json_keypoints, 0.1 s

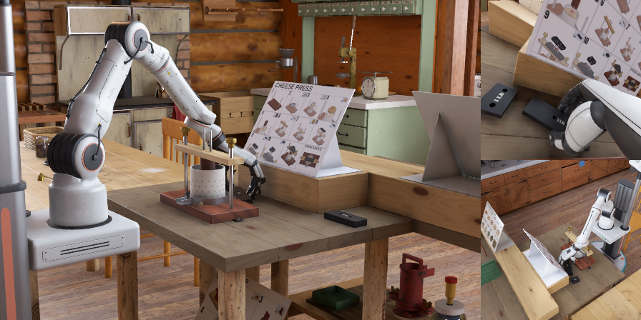R 697 148 21, 3 5 -100, 91 -42 0, 51, tips 22 32 175, 30 102 177, 6 106 177, -17 105 173, -39 108 155. Base. Camera -691 -1715 567, 59 79 -18, 80 -60 0
{"arm": {"points": [693.6, 141.4, 140.9, 664.8, 162.7, 21.0, 729.1, 132.9, 21.3], "thumb": [21.6, 32.3, 175.5], "index": [29.5, 102.4, 177.4], "middle": [5.9, 106.4, 177.2], "ring": [-17.5, 105.2, 172.9], "little": [-39.1, 107.9, 155.3]}, "base": [0.0, 0.0, 0.000]}

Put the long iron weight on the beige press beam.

{"arm": {"points": [694.1, 141.3, 141.5, 675.0, 158.1, 21.6, 720.0, 137.3, 21.8], "thumb": [23.7, 62.9, 168.4], "index": [29.6, 86.4, 174.5], "middle": [5.9, 95.9, 175.9], "ring": [-17.5, 102.4, 172.9], "little": [-39.1, 105.2, 155.2]}, "base": [0.0, 0.1, 0.000]}
